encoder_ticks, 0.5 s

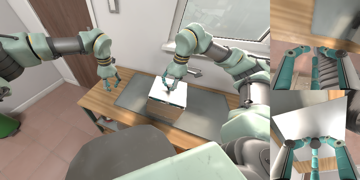R joints 89 62 -67 122 -133 140 90, 391 -313 951, 0 0 -100, -13 99 0, 26, tips 0 -20 146, 18 10 146, -19 11 146. L joints 107 12 -100 88 -104 102 -46, 497 3 933, 0 0 -100, 2 -100 0, 31, tips 0 23 146, 21 -12 147, -20 -12 146. Torso joints 262. Base. Camera 103 -25 1298, 66 -19 -73, -28 -96 0
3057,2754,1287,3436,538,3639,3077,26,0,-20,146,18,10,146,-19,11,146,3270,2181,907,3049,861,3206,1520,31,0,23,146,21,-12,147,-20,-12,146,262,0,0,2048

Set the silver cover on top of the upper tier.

3022,2760,1291,3447,534,3610,3087,11,0,-7,139,3,1,137,-3,1,136,3270,2182,907,3049,861,3206,1520,31,0,23,146,21,-12,146,-20,-11,146,262,0,0,2048
